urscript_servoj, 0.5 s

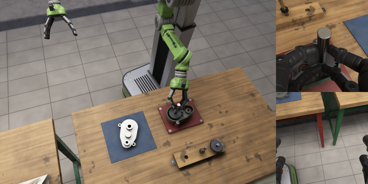R joints 6 2 82 25 86 -117 64, 608 -66 234, 21 71 -67, 95 -32 -4, 126, tips 18 -74 147, 18 74 147, -18 74 147, -18 -74 147. L joints 74 -60 58 107 34 -67 89, 237 537 108, 42 63 -65, 84 -55 0, 10, tips 18 14 145, 18 -12 145, -18 -5 146, -18 5 146. Torso joints 737. Base. Camera 672 824 1019, -28 -43 -86, -87 48 5
servoj([0.0985, 0.0389, 1.4322, 0.4433, 1.5065, -2.0465, 1.1203]) # right
rq_move(0) # right
set_thumb([0.018, -0.074, 0.147]) # right
set_index([0.018, 0.074, 0.147]) # right
set_middle([-0.018, 0.074, 0.147]) # right
set_ring([-0.018, -0.074, 0.147]) # right
servoj([1.2913, -1.0525, 1.0060, 1.8690, 0.5932, -1.1736, 1.5459]) # left
rq_move(235) # left
set_thumb([0.018, 0.014, 0.145]) # left
set_index([0.018, -0.012, 0.145]) # left
set_middle([-0.018, -0.005, 0.146]) # left
set_ring([-0.018, 0.005, 0.146]) # left
set_torso([0.737])
set_base([0.000, 0.000, 0.0000])

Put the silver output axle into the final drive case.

servoj([1.2911, -1.0450, 0.9833, 1.8568, 0.5875, -1.1384, 1.5248]) # left
rq_move(255) # left
set_thumb([0.018, -0.008, 0.134]) # left
set_index([0.018, 0.018, 0.128]) # left
set_middle([-0.018, 0.029, 0.123]) # left
set_ring([-0.018, -0.029, 0.123]) # left
set_base([0.000, 0.000, -0.0002])
